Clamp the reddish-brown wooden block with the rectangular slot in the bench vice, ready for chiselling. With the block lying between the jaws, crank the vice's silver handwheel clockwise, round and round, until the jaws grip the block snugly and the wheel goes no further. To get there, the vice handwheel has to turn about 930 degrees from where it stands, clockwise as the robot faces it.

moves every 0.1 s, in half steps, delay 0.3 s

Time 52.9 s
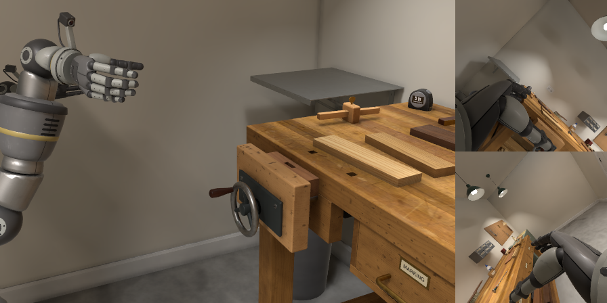C521 R462539447599512507508500400081t513490603i518589604m503590605r489590602l476588586e393607445 L393572575579496439440513421081t513510603i518411604m503411605r489410602l476412586e272600564

hold
R502510502e496510511 L500510500
R505528503498500502500e494530528 L502528502498500502500e494506509
R507546505e497548535 L505546503e491512516
R507550503e504556536 L504548501e491514516
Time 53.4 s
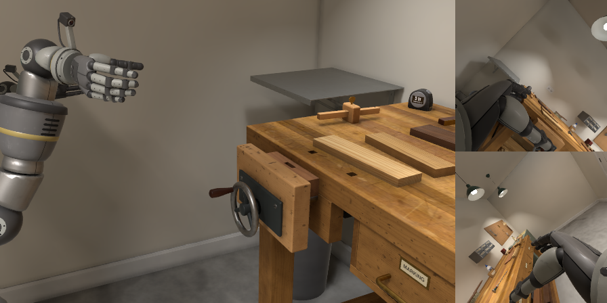C521 R462540447599512507508500400081t513490603i518589604m503590605r489590602l476588586e392608446 L393573575579496439440513421081t513510603i518411604m503411605r489410602l476412586e272601564

R500540498e511554534 L500540500500500500500e492518512
R495526497e518542537 L496522499e495520503
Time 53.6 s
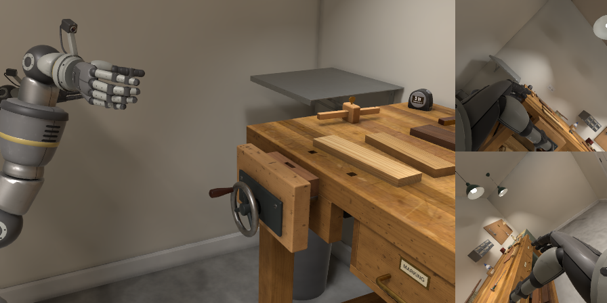C521 R463545448599513507508499400081t513490603i518589604m503590605r489590602l476588586e391613450 L394578575579497439440512421081t513510603i518411604m503411605r489410602l476412586e271602566

R498512500e512522526 L496504499502500498500e499516494
R500502500 L498494498501500496500
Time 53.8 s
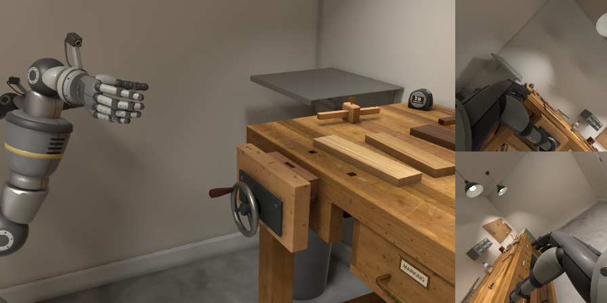C521 R463550448599513507508499400081t513490603i518589604m503590605r489590602l476588586e392619453 L394583575579497439440512421081t513510603i518411604m503411605r489410602l476412586e270604567

hold
hold
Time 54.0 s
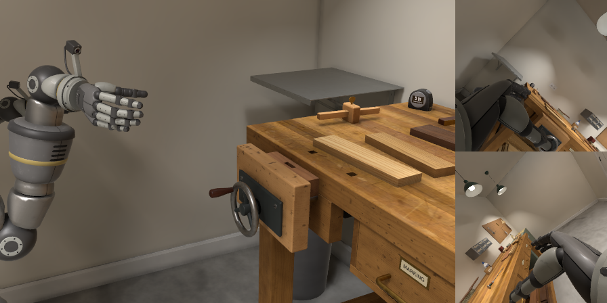C521 R463552448599513507508499400081t513490603i518589604m503590605r489590602l476588586e394622457 L394584575579497439440512421081t513510603i518411604m503411605r489410602l476412586e270606567

hold
R502510508501498504500e499502494
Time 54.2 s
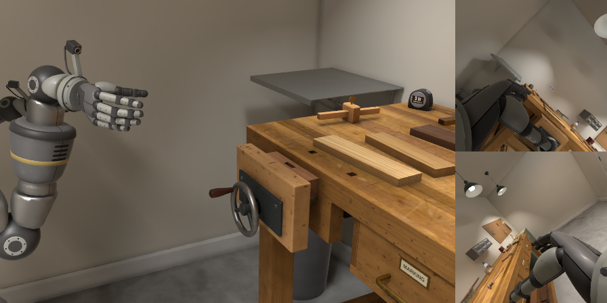C521 R462551448599513507507500400081t513490603i518589604m503590605r489590602l476588586e394622456 L393583575579496439440514421081t513510603i518411604m503411605r489410602l476412586e270606566

R499518515501494506500e497504484
R500536527504490511500e493508469
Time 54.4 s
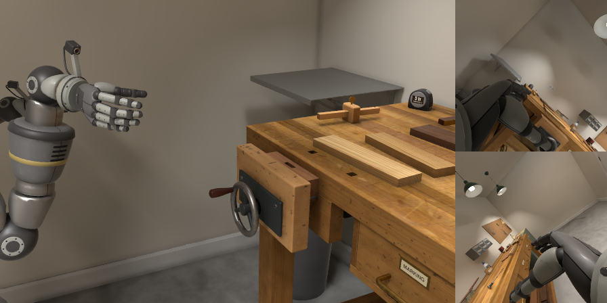C521 R463552448599513507508499400081t513490603i518589604m503590605r489590602l476588586e394622456 L393583575579496439440513421081t513510603i518411604m503411605r489410602l476412586e270606566

R500552539505486515500e491510459
R498562549506482519500e479512476
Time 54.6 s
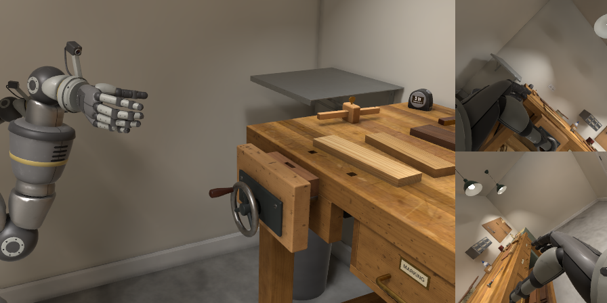C521 R463554449598515509510500400081t513490603i518589604m503590605r489590602l476588586e393622455 L393583575579496439440513421081t513510603i518411604m503411605r489410602l476412586e270606566

R500570555507478523500
R501574561507478523500
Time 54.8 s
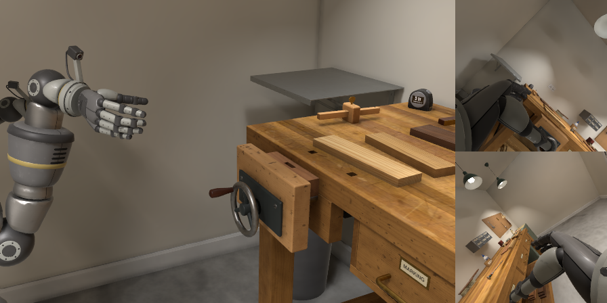C521 R463559454597520515514503401081t513490603i518589604m503590605r489590602l476588586e392623451 L393584575579496439440513421081t513510603i518411604m503411605r489410602l476412586e270606566

R501576561507478523500
R502574559507478523500
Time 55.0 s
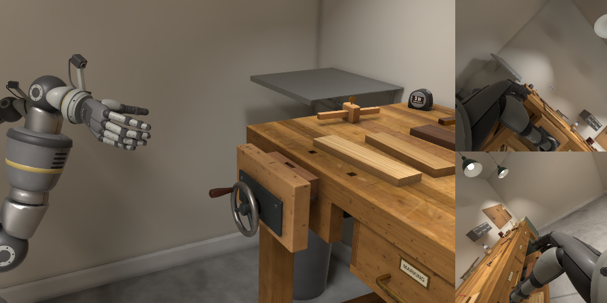C521 R463567460593527523522507403081t513490603i518589604m503590605r489590602l476588586e389625450 L393583575579496439440513421081t513510603i518411604m503411605r489410602l476412586e270606566

R505574560507478523500
R507574562507478523500
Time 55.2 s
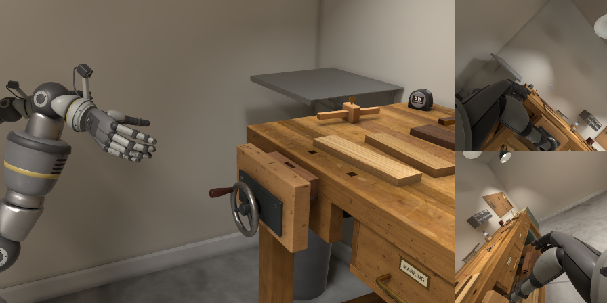C521 R463576467589535531529512405081t513490603i518589604m503590605r489590602l476588586e384626452 L393584575579496439440513421081t513510603i518411604m503411605r489410602l476412586e270606566

R509574561505478523500
R513570561507478523500e491502506
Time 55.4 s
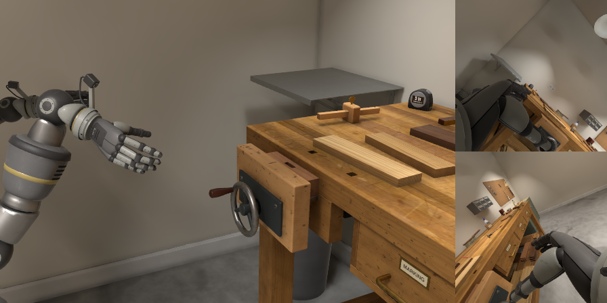C521 R463584474582541539535517408081t513490603i518589604m503590605r489590602l476588586e380627453 L393583575579496439440513421081t513510603i518411604m503411605r489410602l476412586e270606566

R515568560507480521500e509500486
R518562555506482519500e517498486
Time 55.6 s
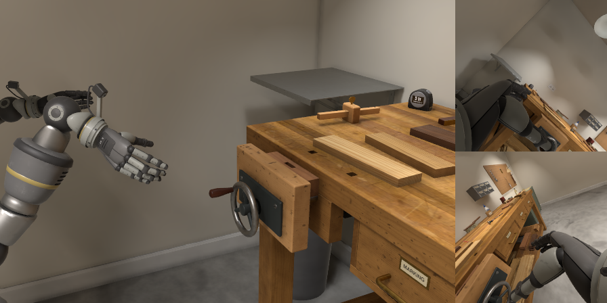C521 R464592481575547547541522412081t513490603i518589604m503590605r489590602l476588586e378628454 L393584575579496439440513421081t513510603i518411604m503411605r489410602l476412586e270606566

R521552549504484518500
R518534535503488512500
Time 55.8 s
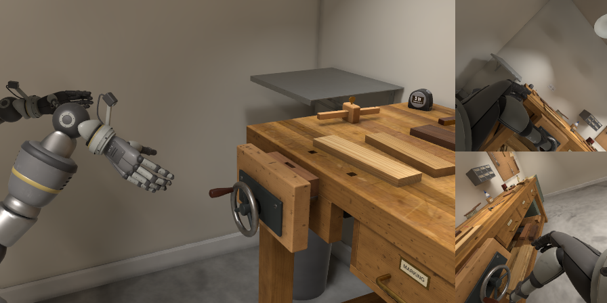C521 R465600488567551553545528416081t513490603i518589604m503590605r489590602l476588586e378628453 L393584575579496439440513421081t513510603i518411604m503411605r489410602l476412586e270606566

R513518522503494505500
R506508509
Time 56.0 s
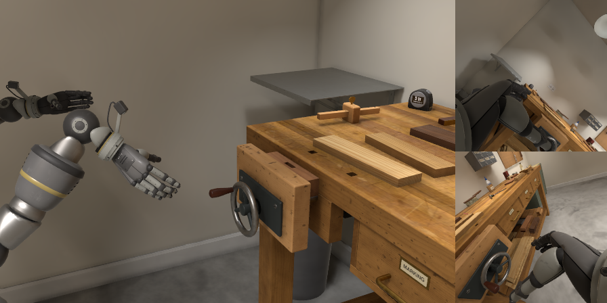C521 R467606493560555558548533419081t513490603i518589604m503590605r489590602l476588586e380627454 L393584575579496439440513421081t513510603i518411604m503411605r489410602l476412586e270606566

hold
R500500500
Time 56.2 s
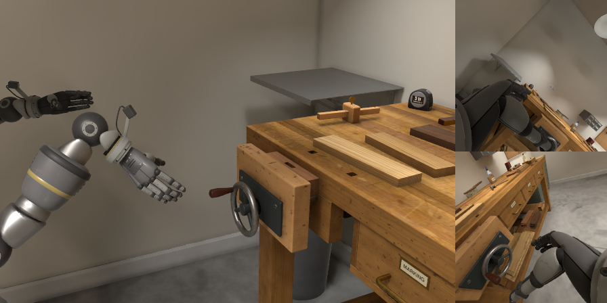C521 R468608496558555560550535421081t513490603i518589604m503590605r489590602l476588586e381627454 L393584575579496439440513421081t513510603i518411604m503411605r489410602l476412586e270606566

hold
R500502500t500502501i500498501m500498500r500498500l500499501
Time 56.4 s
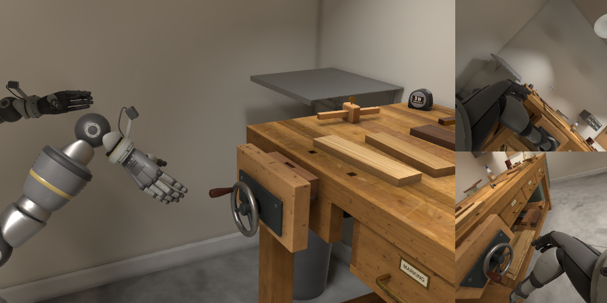C521 R469608496557555560550535421081t513490603i518589604m503590605r489590602l476588586e381627455 L393584575579496439440513421081t513510603i518411604m503411605r489410602l476412586e270606566

R501508506498496502500t500505501i500495501m500495500r500495500l500496502
R503518516499494504500t500508501i500492501m500492500r500492500l500494503
R509534531500490508500t500510500i500490500m500490500r500490500l500493504
R512550545501486512500t500510500i500490500m500489500r500489500
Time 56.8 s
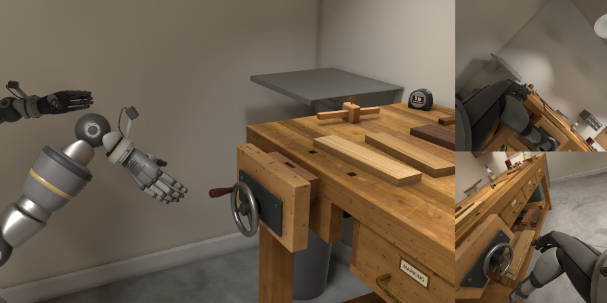C521 R469609497557555561550535421081t513491604i518588605m503589605r489589602l476587586e381627455 L393584575579496439440513421081t513510603i518411604m503411605r489410602l476412586e270606566

R513556550501484514500t500511500i500490500m500489500r500489500l501494503
R515556552499482515500t500506500i500495500m500489500r500490500l501493502e506492527
